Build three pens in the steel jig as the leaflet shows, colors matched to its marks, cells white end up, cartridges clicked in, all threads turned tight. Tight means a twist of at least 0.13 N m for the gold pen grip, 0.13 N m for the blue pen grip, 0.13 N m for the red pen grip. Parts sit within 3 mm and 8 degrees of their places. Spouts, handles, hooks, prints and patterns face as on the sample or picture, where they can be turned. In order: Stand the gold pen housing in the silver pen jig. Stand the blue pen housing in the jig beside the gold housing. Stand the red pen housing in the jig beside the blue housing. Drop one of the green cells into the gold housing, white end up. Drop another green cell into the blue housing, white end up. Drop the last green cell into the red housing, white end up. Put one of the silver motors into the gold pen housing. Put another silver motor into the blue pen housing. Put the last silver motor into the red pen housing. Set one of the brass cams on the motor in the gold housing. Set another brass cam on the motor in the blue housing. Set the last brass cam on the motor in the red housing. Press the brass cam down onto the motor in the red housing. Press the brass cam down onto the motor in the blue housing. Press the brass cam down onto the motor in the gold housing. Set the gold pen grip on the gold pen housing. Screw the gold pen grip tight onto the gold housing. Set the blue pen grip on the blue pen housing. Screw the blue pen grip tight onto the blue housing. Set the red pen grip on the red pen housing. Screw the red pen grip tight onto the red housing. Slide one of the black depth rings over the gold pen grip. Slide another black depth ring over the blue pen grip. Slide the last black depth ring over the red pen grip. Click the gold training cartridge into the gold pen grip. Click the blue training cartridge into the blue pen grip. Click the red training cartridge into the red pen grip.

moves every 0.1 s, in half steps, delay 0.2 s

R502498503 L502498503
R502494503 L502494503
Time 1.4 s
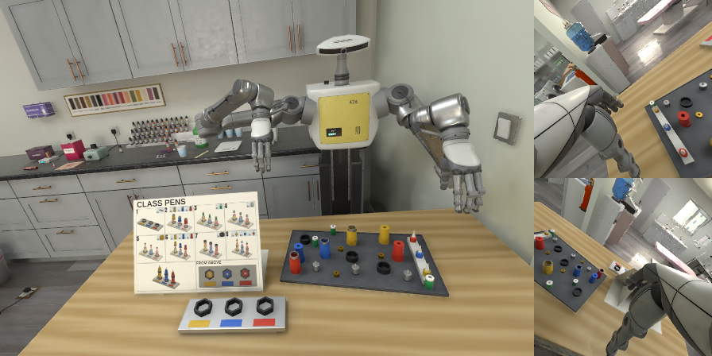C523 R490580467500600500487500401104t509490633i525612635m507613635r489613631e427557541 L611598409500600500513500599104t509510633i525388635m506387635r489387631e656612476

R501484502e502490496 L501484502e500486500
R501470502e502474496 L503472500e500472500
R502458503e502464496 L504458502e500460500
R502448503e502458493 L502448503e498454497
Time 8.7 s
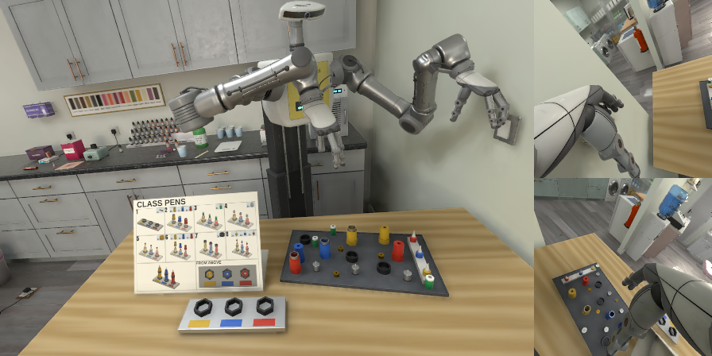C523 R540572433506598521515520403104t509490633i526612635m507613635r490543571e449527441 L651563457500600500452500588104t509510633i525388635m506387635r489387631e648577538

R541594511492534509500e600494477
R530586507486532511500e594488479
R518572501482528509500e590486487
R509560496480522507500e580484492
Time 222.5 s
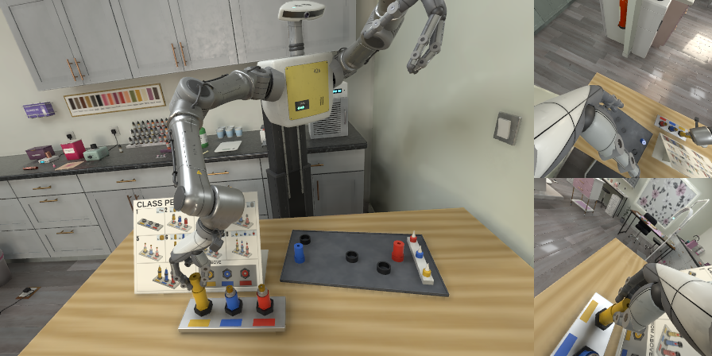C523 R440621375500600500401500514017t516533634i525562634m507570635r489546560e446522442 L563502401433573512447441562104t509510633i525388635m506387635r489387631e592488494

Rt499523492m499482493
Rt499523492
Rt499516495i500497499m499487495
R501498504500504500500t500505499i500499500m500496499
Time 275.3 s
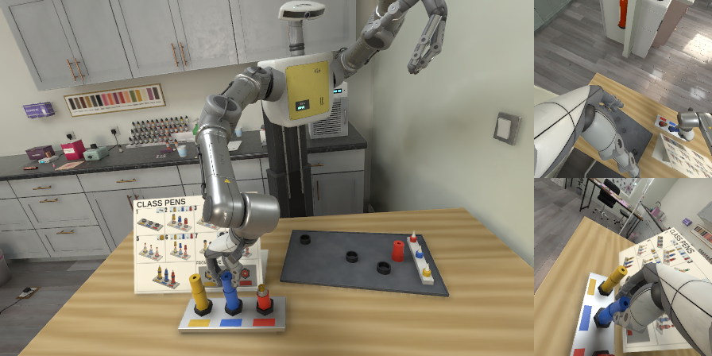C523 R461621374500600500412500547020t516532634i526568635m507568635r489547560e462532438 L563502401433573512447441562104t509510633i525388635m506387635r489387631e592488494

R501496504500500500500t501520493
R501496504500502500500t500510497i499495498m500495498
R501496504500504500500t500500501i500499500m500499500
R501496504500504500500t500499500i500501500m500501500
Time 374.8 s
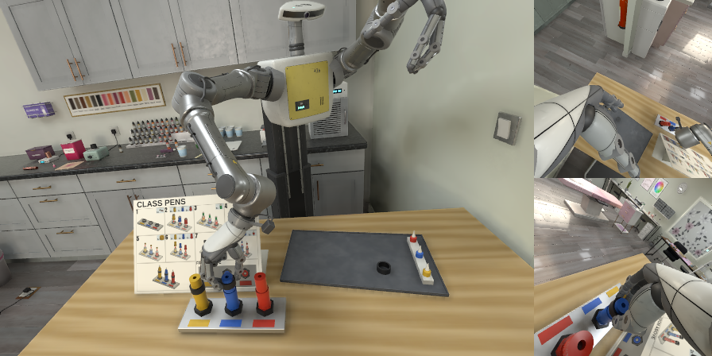C523 R460623374499600501406499465028t515526634i526571635m506570635r489546561e448518441 L563502402433573512447441562104t509510633i525388635m506387635r489387631e592488494

R501508504t503532489m500485494
R498498504t503532489
R498498501t503532489
Rt503532489m499484494
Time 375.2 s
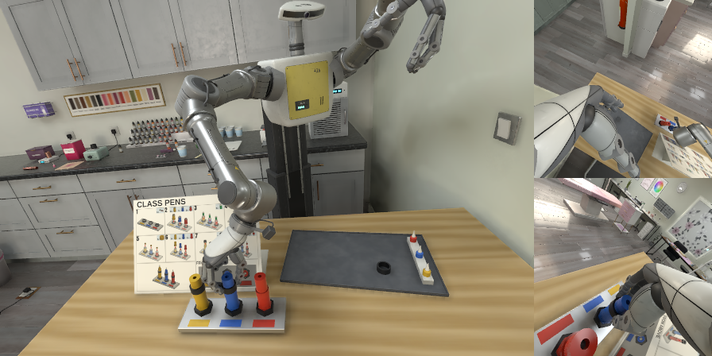C523 R460623374499600500406499465028t515526634i526571635m507570635r489546561e448519441 L563502402433573512447441562104t509510633i525388635m506387635r489387631e591488494

Rt503532489
Rt503532489
Rt503532489
Rt502524493i498489497m500488495
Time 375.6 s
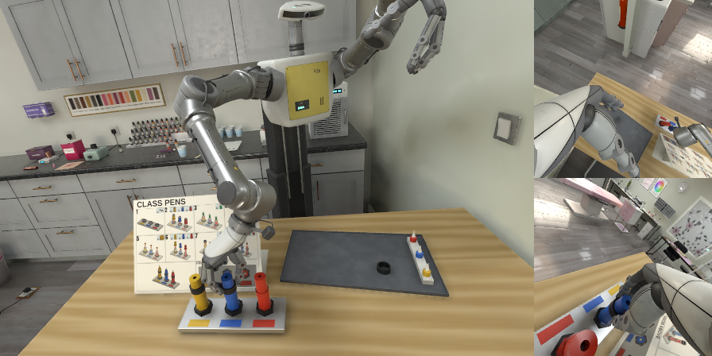C523 R460623374499600501406499465028t515526634i526571635m506570635r489546561e448519441 L563502402433573512447441562104t509510633i525388635m506387635r489387631e592488494

Rt501508498i499496499m500496498
Rt500499500i500501500m499500500
Rm500501500
Ri500501500
Rt500500499i500501500m500501500
Rt500498500i500503500m500503500
Rt499495500i500507500m500509500r500499503
Rt499493500i500509500m500511500r500498506
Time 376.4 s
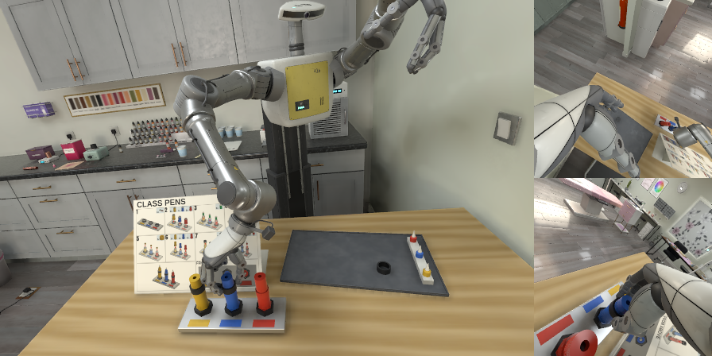C523 R460623374499600501406499465034t514523634i526573635m506573635r489546561e448519441 L563502401433573512447441562104t509510633i525388635m506387635r489387631e592488494

Rt499492500i499510500m500511500r500497507
Rt499495500i499508500m500507500r500499506
Rr500499505
Ri500502500
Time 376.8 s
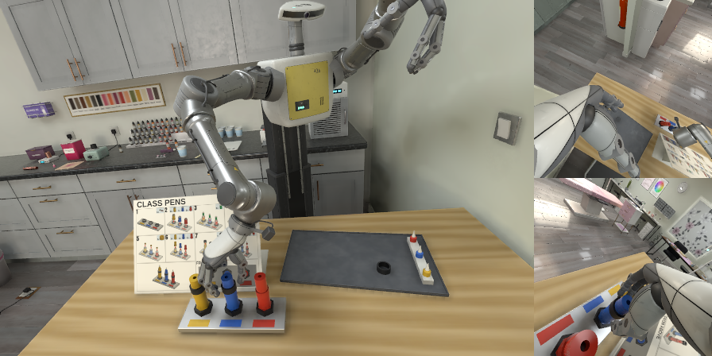C523 R460623374499600501406499465052t513516634i526584635m506585635r489544567e448519441 L563502401433573512447441562104t509510633i525388635m506387635r489387631e592488494

hold
R501494504
R501480504t500501500
R502460503
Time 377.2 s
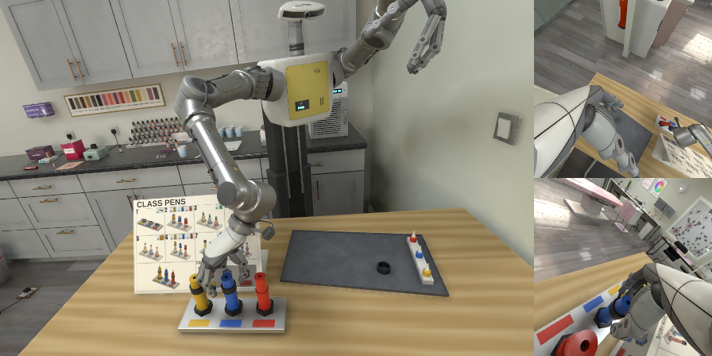C523 R460623374499600501406499465057t513514634i525587635m507587635r489543571e448519441 L563502401433573512447441562104t509510633i525388635m506387635r489387631e592488494

R509434506
R519414508
R544416515500494500500
R570432520500488500500e518464497
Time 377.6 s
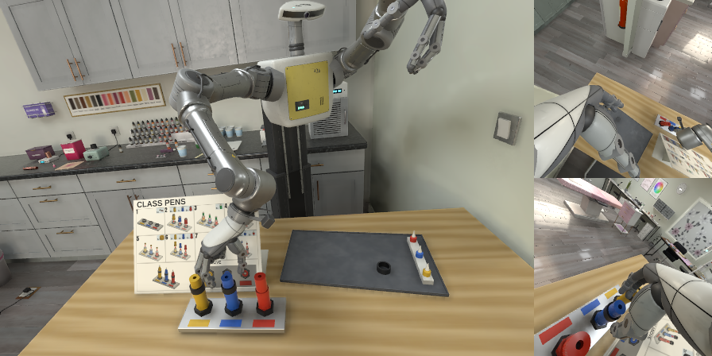C523 R462611374499600500406499465056t513515634i526587635m507587635r489543571e445511443 L563502401433573512447441562104t509510633i525388635m506387635r489387631e592488494

R591466524500486500500e538482487
R602498525501484502500e554500479
R603520527501484502500
R602528525502484499500
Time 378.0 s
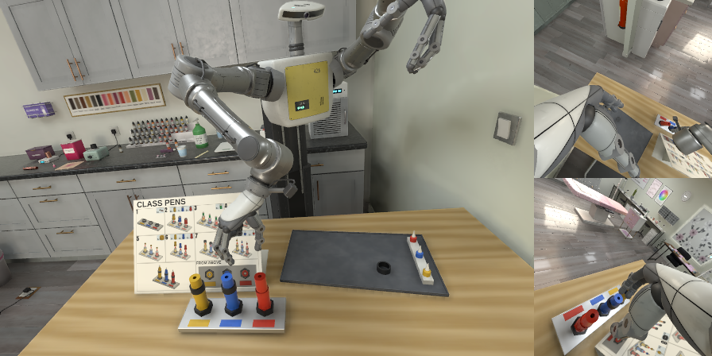C523 R482604379499600500411499455056t513515634i526587635m507587635r489543571e450506441 L563502402433573512447441561104t509510633i525388635m506387635r489387631e591488494

R602530528500486497500
R602530528499486498500
R602530528500484500500
R601532527500484500500
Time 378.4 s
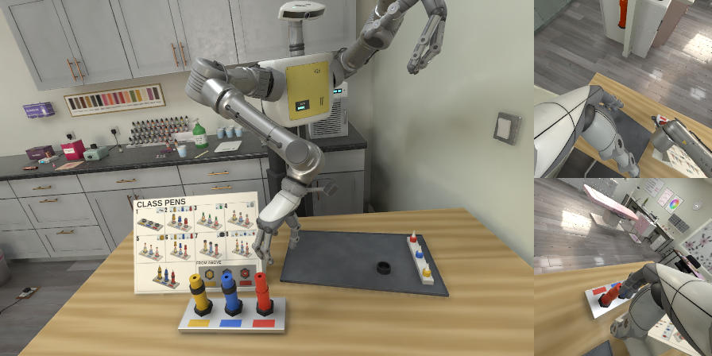C523 R501610383499600500416500446056t513515634i526587635m507587635r489543571e463510437 L563502401433573512447441562104t509510633i525388635m506387635r489387631e591488494

R602532528500484500500
R602532528499484498500
R601530527499484498500
R599530528499486498500
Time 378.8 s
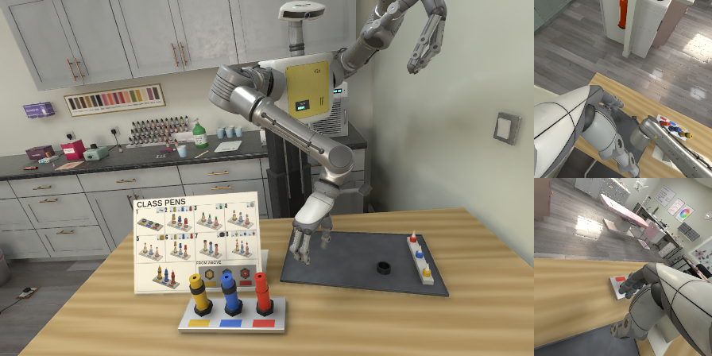C523 R522617389499600500422500437056t513515634i526587635m507587635r489543571e478516434 L563502401433573512447441562104t509510633i525388635m506387635r489387631e591488494

R600530529500486500500
R602530528500484500500
R601530527499484498500
R601532527499484498500
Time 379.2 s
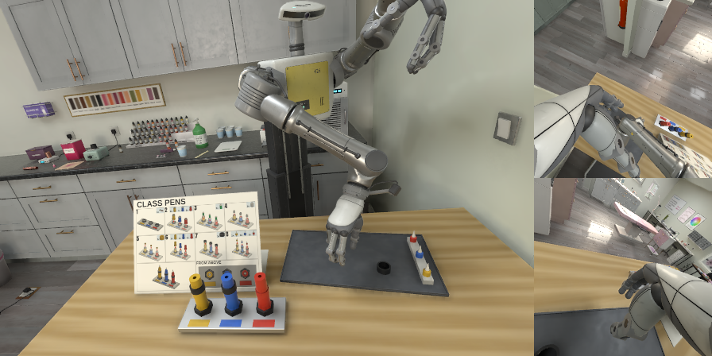C523 R543624394499600501430500429056t513515634i526587635m507587635r489543571e495523435 L563502401433573512447441562104t509510633i525388635m506387635r489387631e591488494

R591538524499486498500
R577540522499488498500
R551536517499492498500
R526528511499496498500
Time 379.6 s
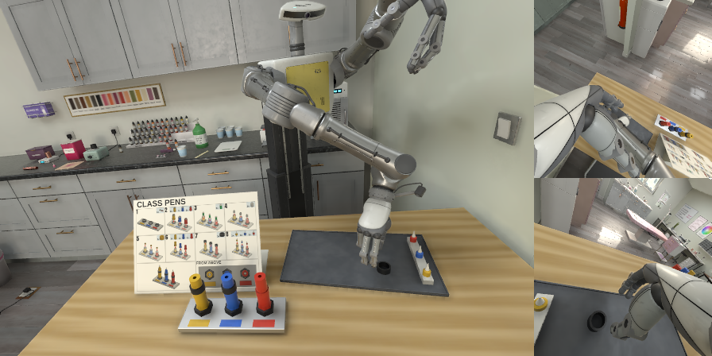C523 R563633398499600500437500422056t513515634i526587635m507587635r489543571e511532439 L563502401433573512447441562104t509510633i525388635m506387635r489387631e591488494

R508516504499498498500
hold
R500498503
hold
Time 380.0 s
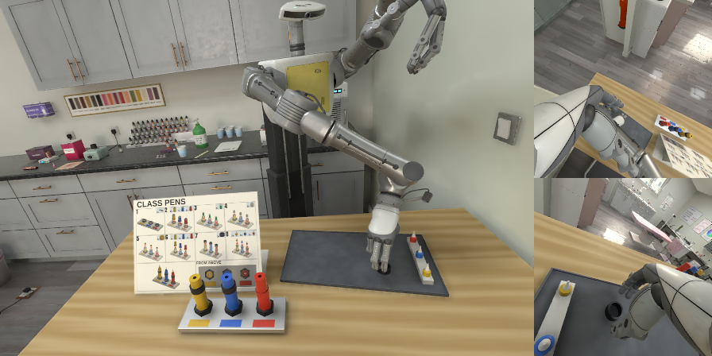C523 R566637399500600500439500421056t513515634i526587635m507587635r489543571e514535440 L563502401433573512447441562104t509510633i525388635m506387635r489387631e591488494

R501500504t500502500i500498500m500498500
R500508503t501505500i500495500m500495500
R500520503i500495500
R498524504t501504500i500495500m500495500
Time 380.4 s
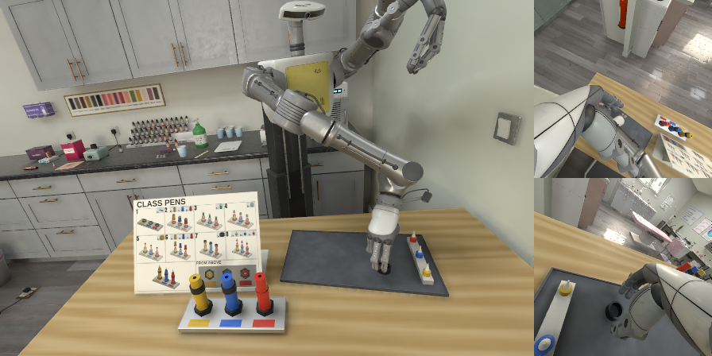C523 R566638399500600500439500421052t513517634i526585635m507585635r489543571e514536441 L563502402433573512447441562104t509510633i525388635m506387635r489387631e591488494

R498522504t501504500i500495500m500495500
R500514503i500495500m500495500
R502506503t501504500i500495500m500495500
Rt501504500i500495500m500495500
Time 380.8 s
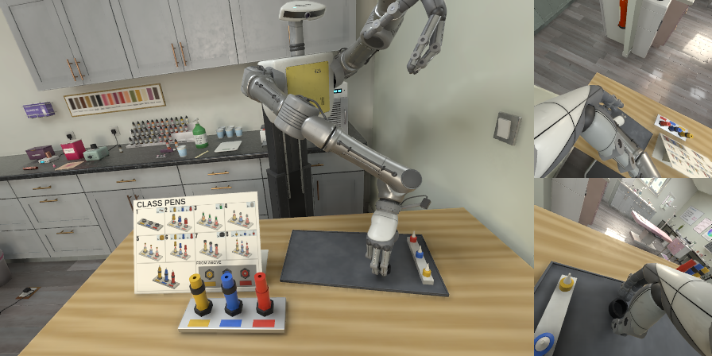C523 R566643399500600500439500421040t514522634i525578635m506578635r489543571e515540442 L563502401433573512447441562104t509510633i525388635m506387635r489387631e591488494

Ri500495500m500495500
Rt501504500i500495500m500495500
Rt500499500i500495500m501500500
Rt500506499i500498499m500498499
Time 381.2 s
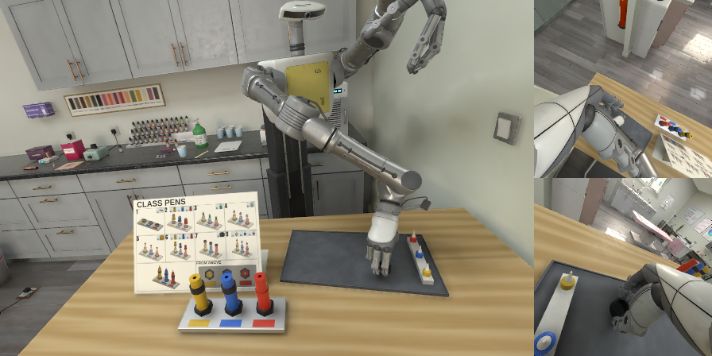C523 R566643399500600500439500421032t514524634i526573636m506573636r489543571e516540442 L563502401433573512447441562104t509510633i525388635m506387635r489387631e591488494

R500498503t501513497i499496498m500495497r500500497
Rt502519496i499494498m499492497
Rt501517496i499492498r500500497
Rt501517496i499491498m500492498r500500497
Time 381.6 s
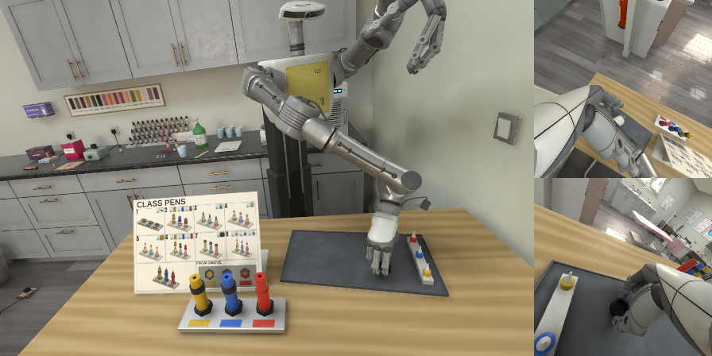C523 R566643399500600500439500421030t515526634i526572635m507572635r489543569e516540442 L563502401433573512447441562104t509510633i525388635m506387635r489387631e591488494

R500494503t501516496r500500497
R498486504t501516496r500500497
R494476502t501516496r500501497
R483466498t501516496r500501497
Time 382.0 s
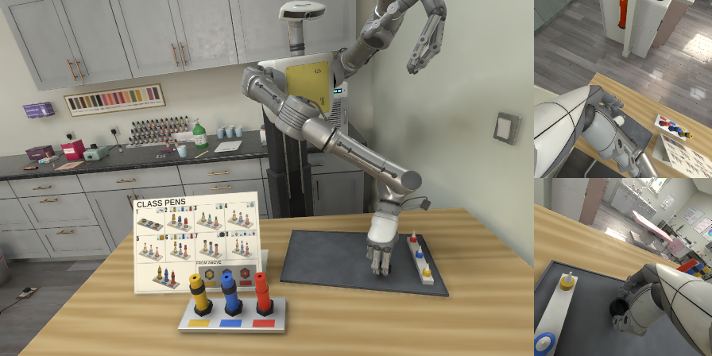C523 R566642399500600500439500421030t515527634i526572635m507572635r489543565e515539441 L563502401433573512447441562104t509510633i525388635m506387635r489387631e591488494

R467462493t501516496r500501497
R441460485t501516496r500501498
R423458478500498500500t501516496
R411458475t501516496r500501499
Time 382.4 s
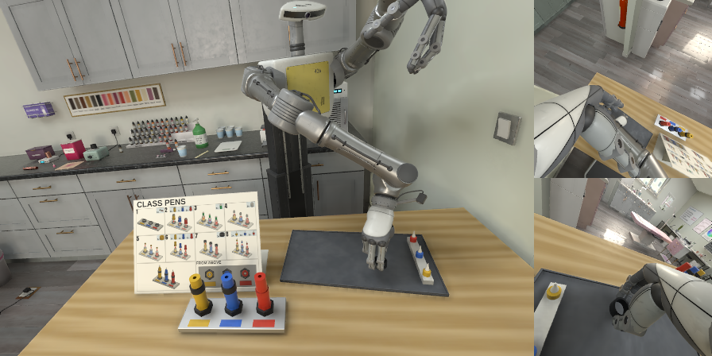C523 R559635397500600500439500421030t515526634i526572635m507572635r489545562e507532438 L563502401432573512447441562104t509510633i525388635m506387635r489387631e591488494

R407460473t501516496r500502499
R404462473t501516496
R407462473501498502500t501516496
R407462473t501516496
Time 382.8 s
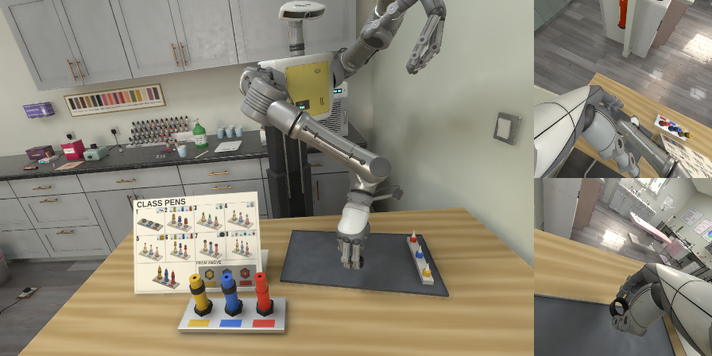C523 R539627390501600500440500420030t515527634i526572635m507572635r489547560e490523434 L562502401433573512447441562104t509510633i525388635m506387635r489387631e591488494

R407462473t501516496e431466502
R407464473t501516496
R407462473t501516496
R405462474t501516496
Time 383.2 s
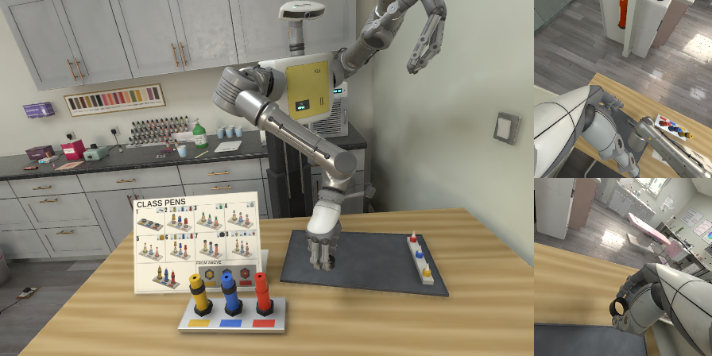C523 R519620384500600500441500420030t515527634i526572635m507572635r489547560e473515435 L563502401433573512447441562104t509510633i525388635m506387635r489387631e591488494

R405462474500498500500t501516496
R405464474t501516496
R408466475t501516496
R411472475t500516496
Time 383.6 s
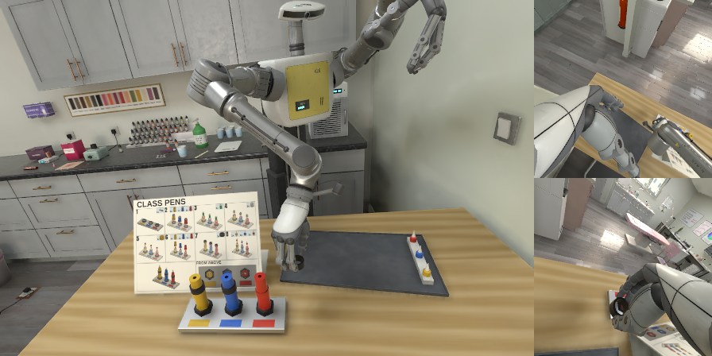C523 R499613378500600500441501419030t515527634i526572635m507572635r489547560e457509439 L563502401433573512447441562104t509510633i525388635m506387635r489387631e592488494

R420482478t500516496
R446500486498498501500t500516496
R472514493t500516496
R492512499t500516496
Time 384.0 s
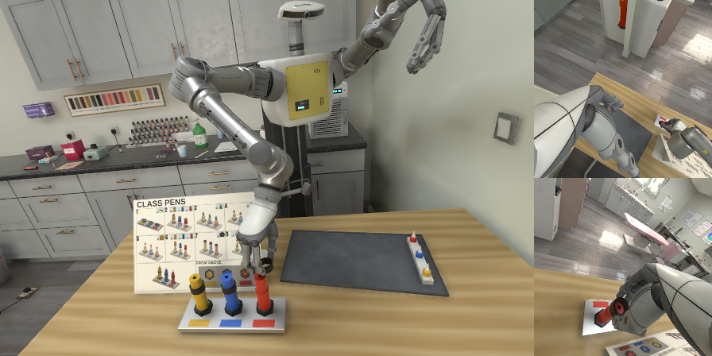C523 R483610373500600500442500419030t515527634i526572635m507572635r489547560e446507443 L562502401433573512447441562104t509510633i525388635m506387635r489387631e592488494

Rt500516496
Rt500516496
Rt500516496
R499498506t500516496
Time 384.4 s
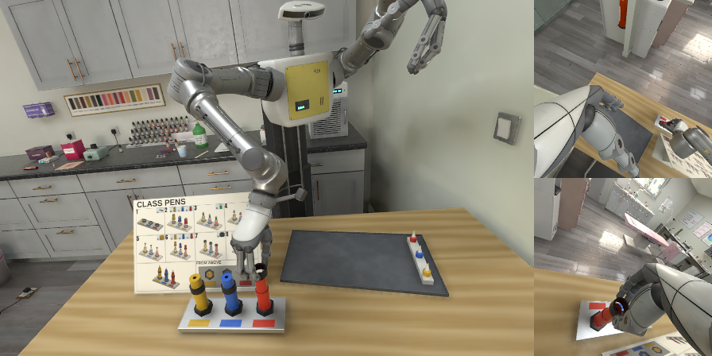C523 R482611372500600500442500419030t515526634i526572635m507572635r489547560e446508443 L563502401433573512447441562104t509510633i525388635m506387635r489387631e592488494

R500502503t500516496
R498508501501502502500t500516496
R498508501501516502500t500516496
R500504503498530501500t500516496
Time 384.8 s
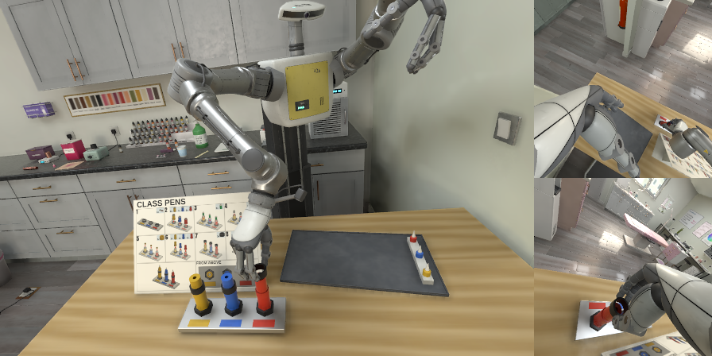C523 R481613372499600500441500419030t515526634i526572635m507572635r489547560e447509442 L563502401433573512447441562104t509510633i525388635m506387635r489387631e592488494

R504500505498538501500t500516496
R502500503500538500500t500516496e539514485
R502502503500538500500t500516496
R501502504500534500500t500516496
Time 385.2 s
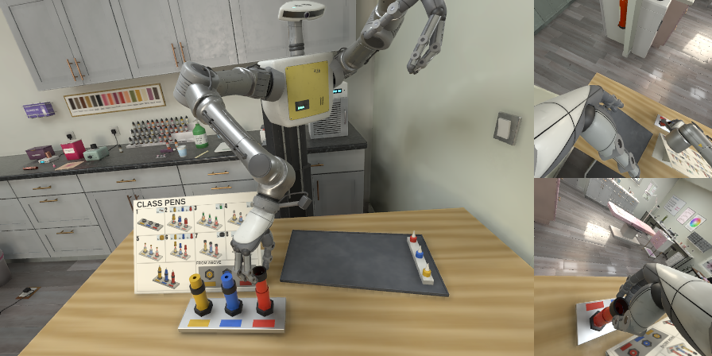C523 R481614372499600500424500436030t515527634i526572635m507572635r489547560e452511440 L563502401433573512447441562104t509510633i525388635m506387635r489387631e592488494

R501502504500522500500t500516496
Rt500516496
Rt500516496
Rt500516496
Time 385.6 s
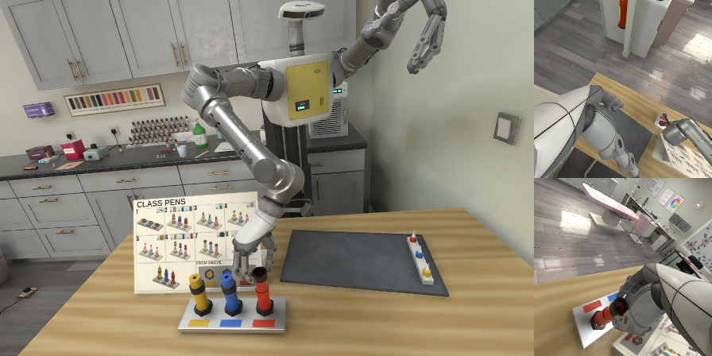C523 R481614372500600500414500449030t515527634i526572635m507572635r489547560e456513439 L563502401433573512447441562104t509510633i525388635m506387635r489387631e591488494

R501500504t500520494i498490497m500490496
R501514504t502529491i498485496m499486495
R501532504t502530490i498484495m499486494
R501544504t502530490m499485494
R502550503t502530490
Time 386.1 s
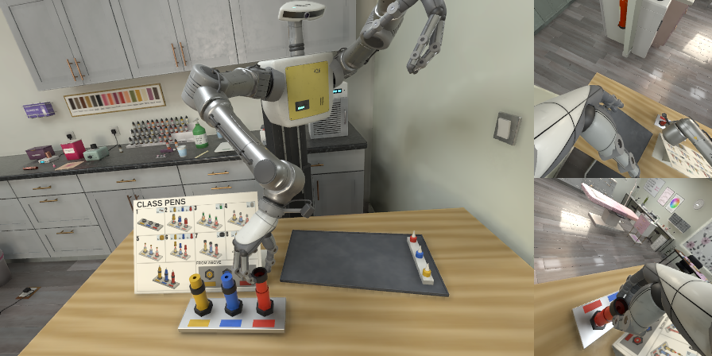C523 R481616372500600500414500449029t515527634i526572635m507572635r489547560e457514438 L563502402433573512447441562104t509510633i525388635m506387635r489387631e591488494

R502544503t502530490i497484495
R502534506t502530490
R501508504500500500500t502530490
R499496506t503530490
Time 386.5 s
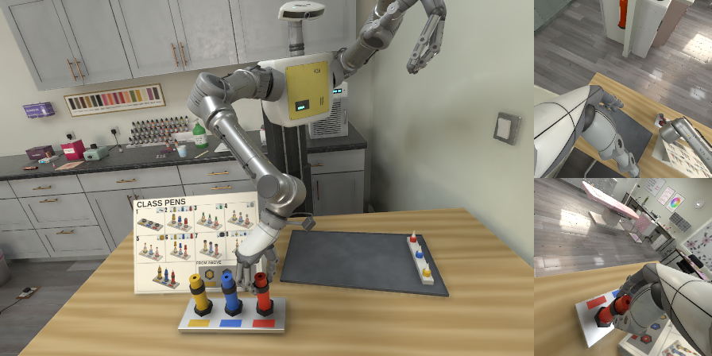C523 R481624372499600500414499449028t515527634i526572635m507571634r489547560e459519438 L563502402433573512447441562104t509510633i525388635m506387635r489387631e591488494

R500496503t503530490
Rt503530490
Rt503530490
Rt503530490
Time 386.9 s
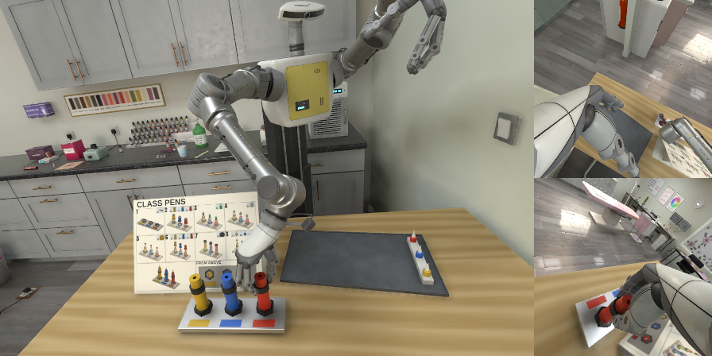C523 R481623372499600500414500449028t515527634i525572635m507571635r489547560e459519438 L563503401433573512447441561104t509510633i525388635m506387635r489387631e591488494

Rt503530490
Rt503530490
Rt502523493i499488497m500489496
Rt501508498i500496499m500496499
Rt500499500i499500500m500501500
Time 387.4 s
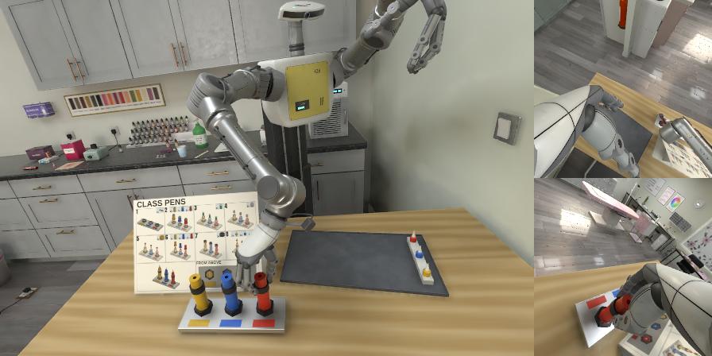C523 R481623372499600500414500449028t515527634i525572635m507571635r489547560e459519438 L563502401433573512447441562104t509510633i525388635m506387635r489387631e591488494

Ri499501500
hold
Rt500500499i500501500m500501500
Rt500498500i500503500m500503500
Rt499494500i500507500m500508500r500499503
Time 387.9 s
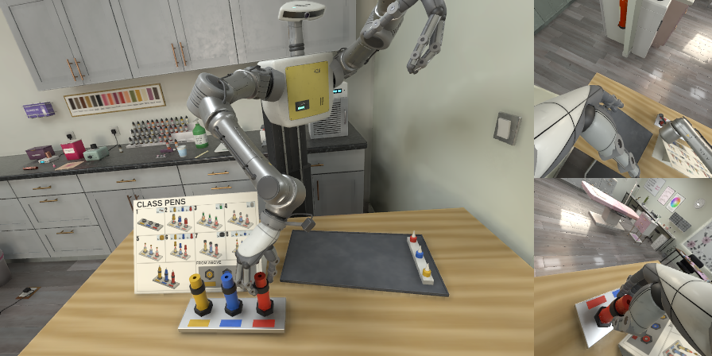C523 R481623372499600500414500449033t514525634i525574635m507573635r489547560e459519438 L563502401433573512447441562104t509510633i525388635m506387635r489387631e591488494

Rt499494501i500508500m500508500r500497506
Rr500497507
Rt500499500i500502500r500498507
hold
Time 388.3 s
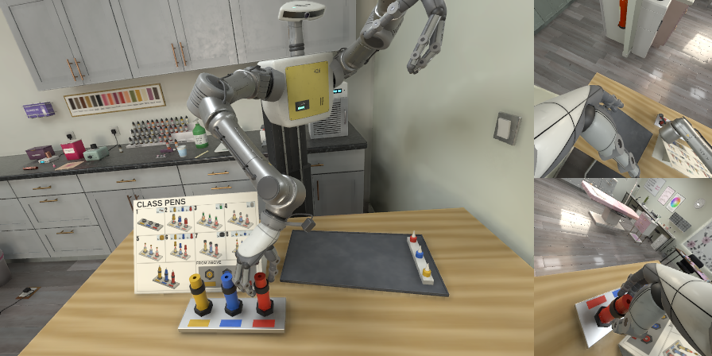C523 R481623372499600500414500449047t513519634i525582636m507582635r489544566e459519438 L563502401433573512447441562104t509510633i525388635m506387635r489387631e591488494

R500494503r500500503
R500478503
R505460504
R520436507500498500500
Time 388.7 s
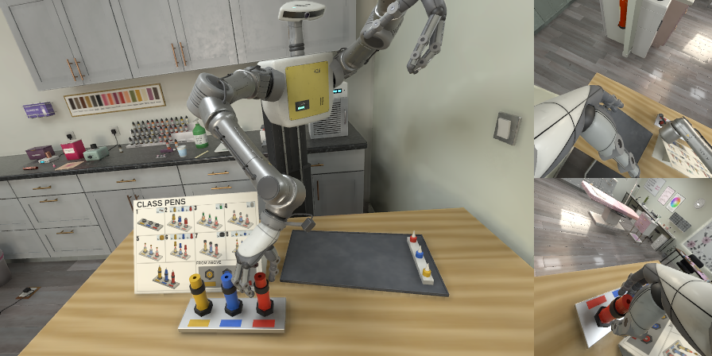C523 R481623372499600500414500449047t513519634i525582636m507582635r489543571e458518438 L563502401433573512447441562104t509510633i525388635m506387635r489387631e591488494

R540424510500494500500
R571438514500488500500
R596464517501484502500
R610492519501480502500
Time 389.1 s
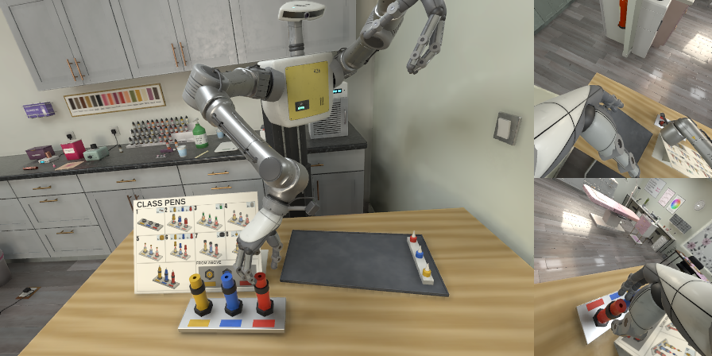C523 R487610373500600500415500447047t513519634i525582636m507582635r489544571e458510438 L563502401433573512447441562104t509510633i525388635m506387635r489387631e591488494

R612508518500480500500
R610516519499480498500
R609516521499480498500
R609516521500482500500e582522493
